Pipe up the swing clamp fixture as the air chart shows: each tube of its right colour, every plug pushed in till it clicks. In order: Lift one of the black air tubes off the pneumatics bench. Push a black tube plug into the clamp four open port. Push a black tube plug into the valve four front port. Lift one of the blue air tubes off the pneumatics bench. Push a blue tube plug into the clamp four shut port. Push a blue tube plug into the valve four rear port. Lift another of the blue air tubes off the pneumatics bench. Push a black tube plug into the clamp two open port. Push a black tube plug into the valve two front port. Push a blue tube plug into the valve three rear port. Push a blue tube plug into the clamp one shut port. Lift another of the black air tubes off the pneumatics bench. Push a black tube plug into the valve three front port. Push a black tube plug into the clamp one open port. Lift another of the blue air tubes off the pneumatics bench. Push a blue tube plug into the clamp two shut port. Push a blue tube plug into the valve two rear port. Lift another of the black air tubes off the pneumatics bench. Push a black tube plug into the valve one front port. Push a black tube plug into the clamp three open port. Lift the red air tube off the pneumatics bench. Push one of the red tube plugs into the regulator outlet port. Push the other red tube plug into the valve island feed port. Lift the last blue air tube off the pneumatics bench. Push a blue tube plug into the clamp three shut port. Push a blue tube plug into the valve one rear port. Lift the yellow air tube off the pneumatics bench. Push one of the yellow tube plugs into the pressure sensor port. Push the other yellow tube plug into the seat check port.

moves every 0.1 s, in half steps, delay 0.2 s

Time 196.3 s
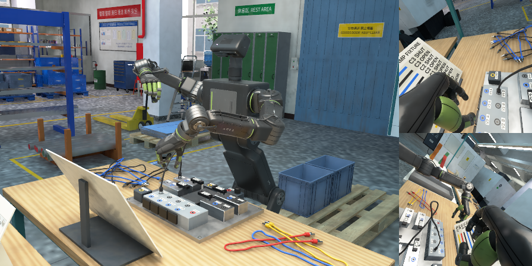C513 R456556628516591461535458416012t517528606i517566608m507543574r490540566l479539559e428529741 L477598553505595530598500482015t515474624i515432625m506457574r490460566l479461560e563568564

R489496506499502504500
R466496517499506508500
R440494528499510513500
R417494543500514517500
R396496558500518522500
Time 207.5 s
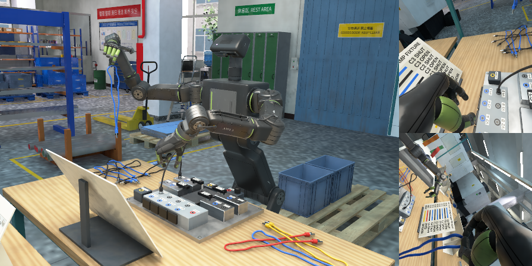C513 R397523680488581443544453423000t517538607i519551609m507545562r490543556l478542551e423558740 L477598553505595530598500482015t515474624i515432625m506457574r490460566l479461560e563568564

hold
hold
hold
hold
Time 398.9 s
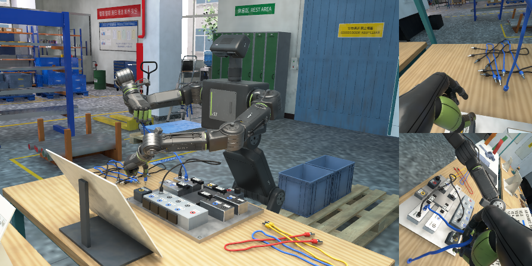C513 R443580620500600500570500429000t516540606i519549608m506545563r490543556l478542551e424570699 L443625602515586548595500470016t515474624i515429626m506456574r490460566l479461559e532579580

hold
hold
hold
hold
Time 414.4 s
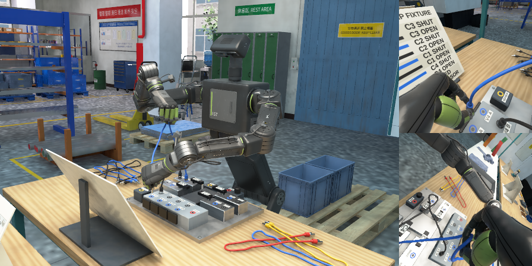C513 R471573591500600500570500429000t516540606i520549608m506545563r490543556l478542551e438561670 L460620563490581558599500517002t516466624i516442625m507455563r490457556l478458551e558578568

R497504497 L492520544502500501500
R498506495 L496524526
R498506495 L500522511
L500510504502500501500
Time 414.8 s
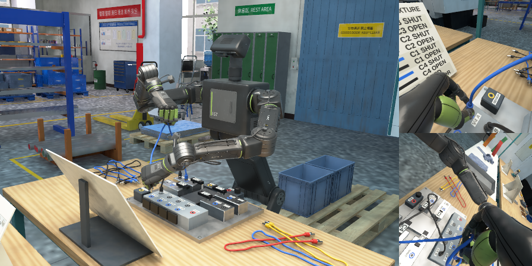C513 R471574590500600500570500429000t516540606i520549608m506545563r490543556l478542551e438562669 L458625573490580559599500516002t516466624i516442625m507455563r490457556l478458551e559581568

hold
hold
hold
hold
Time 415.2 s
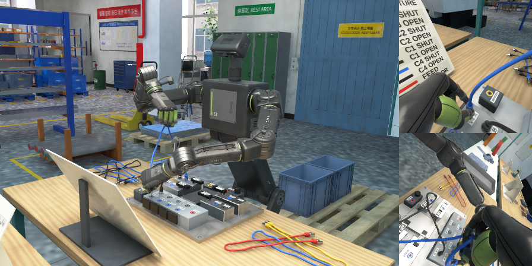C513 R471575589500600500570500429000t516540606i520549608m506545563r490543556l478542551e439562669 L458627573490579560599500516002t516466624i516442625m507455563r490457556l478458551e559582569

hold
R499498504
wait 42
L499498502
L500500500
L500502500
L501504503
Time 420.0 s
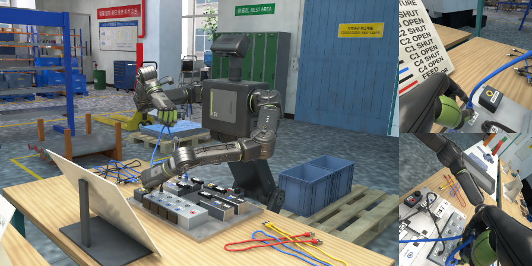C513 R471575589500600500570500429000t516540606i520549608m506545563r490543556l478542551e439562669 L458627573490579560599500516002t516466624i516442625m507455563r490457556l478458551e559582569

L500508504
L501512503498500499500
L501510503
L501506503t500479492i504523490
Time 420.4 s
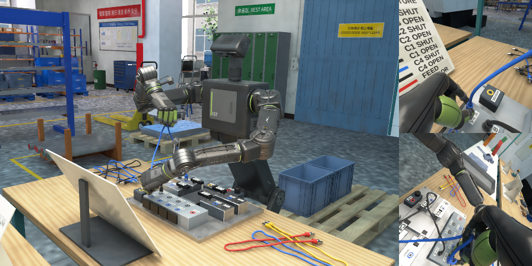C513 R471575589500600500570500429000t516540606i520549608m506545563r490543556l478542551e439562669 L457629573490579560599500516002t516466624i516443625m507455563r490457556l478458551e558583569

hold
hold
L502504501
L501504498
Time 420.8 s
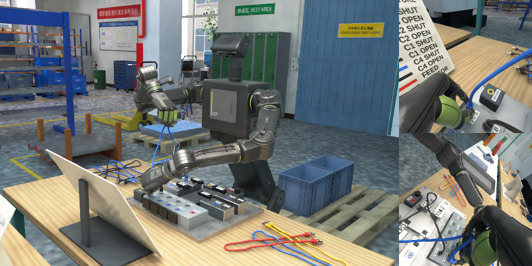C513 R471575589500600500570500429000t516540606i520549608m506545563r490543556l478542551e439562669 L457629573490580560599500516002t516466624i517443625m507455563r490457556l478458551e558583570

L501506498
L502508501
L501506503
hold
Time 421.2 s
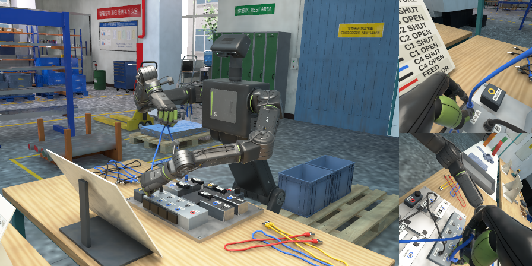C513 R471575589500600500570500429000t516540606i520549608m506545563r490543556l478542551e439562669 L457630572490579560599500516002t516466624i517443625m507455563r490457556l478458551e558583570

hold
L501508503t502467485i506533482r500500501
L501512503t504459477i508540473
L501514503t504458477i508541473
Li509541472r500500499
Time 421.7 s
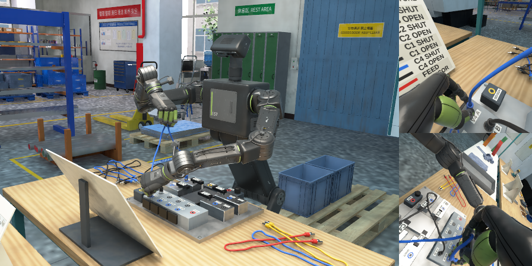C513 R471575589500600500570500429000t516540606i520549608m506545563r490543556l478542551e439562669 L457630572490579560599500516002t516466624i516443625m507455563r490457556l478458551e557584570

hold
hold
L501506503
L501500503t502467484i507533481e499492497
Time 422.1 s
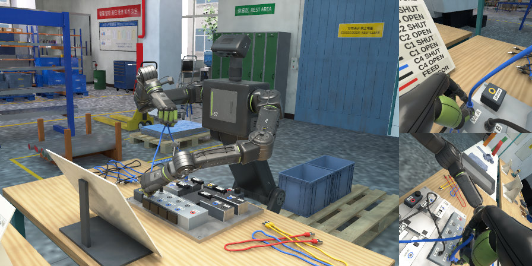C513 R471575589500600500570500429000t516540606i520549608m506545563r490543556l478542551e439562669 L457630572490579560599500516001t517465624i516443625m507455563r490457556l478458551e557584570

Re497490501 L500498504t500488496i502512495
L501496513t504514503i498486503m500500502r500501502l500501501
Li498486503m500502506r500502506l501502505
Lt503511502i498488502m500501504r500501505l500501503
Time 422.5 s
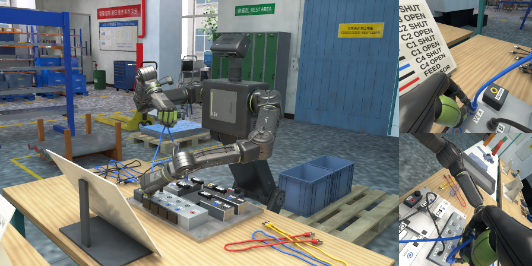C513 R470575589500600500570500429000t516540606i520549608m506545563r490543556l478542551e438561669 L457630571490580560599500517000t512459622i517449623m507455563r490457556l478458551e558582569

Lt501506501m500501507r500501503l501501505
R499498502 Lt500502500r500500502l501501504
Lt499500500m499500505r500500502
L499496502r500500502l500500502
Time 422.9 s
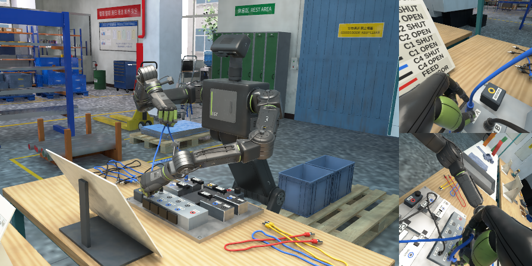C513 R471575589500600500570500429000t516540606i520549608m506545563r490543556l478542551e438561669 L458630572490580560599500516010t516472624i515436625m507457570r490459561l479460556e558583569

L502488505r500500502l500500501
L503480508498500499500m500500501r500500502
L505478508496500500500
L505478508r500501501
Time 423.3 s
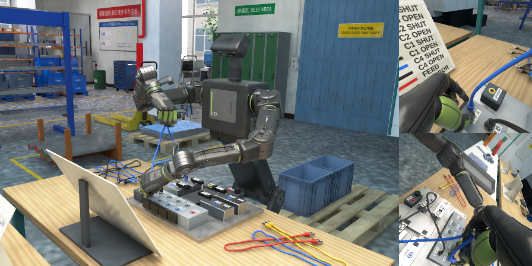C513 R471575589500600500570500429000t516540606i520549608m506545563r490543556l478542551e438561669 L458629573490580560599500516010t515471624i515435625m506457573r490459564l479461559e558582569

L502486505498500499500r500501501
L501494503
hold
Lt500495500i500504500
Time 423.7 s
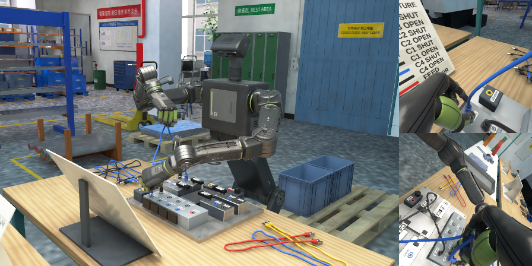C513 R471575589500600500570500429000t516540606i520549608m506545563r490543556l478542551e438561669 L458626573491581558599500516010t515471624i515435625m506457574r490460566l479461559e560580568

hold
Li500505500
Lt500496500i500505500
Lt500496500i500505500
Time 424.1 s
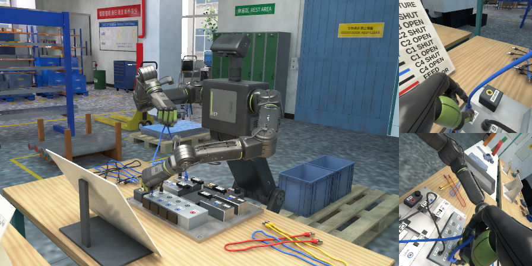C513 R471575589500600500570500429000t516540606i520549608m506545563r490543556l478542551e438561669 L458626573491581558599500516004t515467624i515439625m506457574r490460566l479461559e560580568

Lt500496500i501505500
Lt500496500i501506500
L500498504t500496500i501506500
Lt500496500i501507499
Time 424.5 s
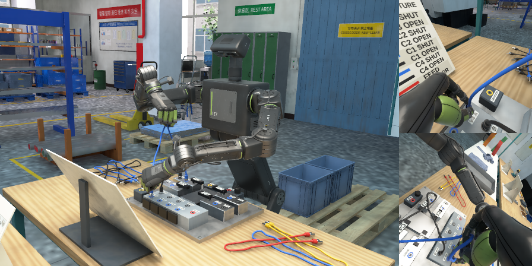C513 R470575589500600500570500429000t516540606i520549608m506545563r490543556l478542551e438561669 L458626573491581558599500516000t515462624i516444626m506457574r490460566l479461559e560580568

L502506505t500494500i500504499
L502514505t500493499
L502520505t501489496i502514495
L502524505t503473488i506532486m500500497r500499498l500500498
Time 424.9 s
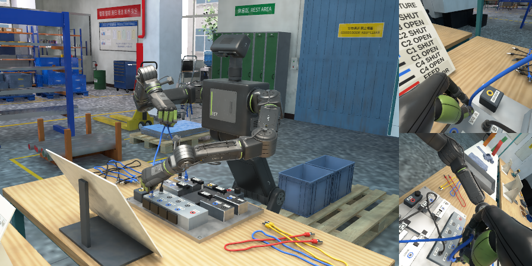C513 R471575589500600500570500429000t516540606i520549608m506545563r490543556l478542551e438561669 L458626573490581558599500516000t515460625i516443627m506457574r490460566l479461559e560580568

L503526503t505460476i510545472r500500497
L503528503t506455472i511548468m500500497l501500497
Lm500500497r500500497
Lm500500497r500500497l501499498
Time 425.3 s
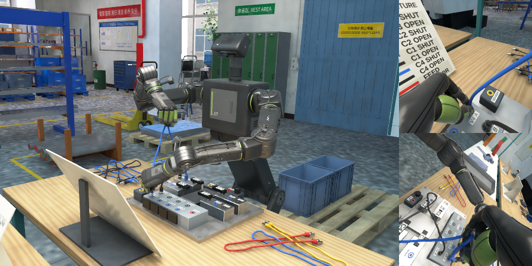C513 R471575589500600500570500429000t516540606i520549608m506545563r490543556l478542551e438561669 L458627573489581558599501517000t516461625i516446626m506457571r490460563l479461557e559581569

Lm500500497r500500497l500500498
Lm500500497r500500497l500500498
Lm500500497l500500498
Lm500500497r500499497l500499498
L506526507m500500497l500499498
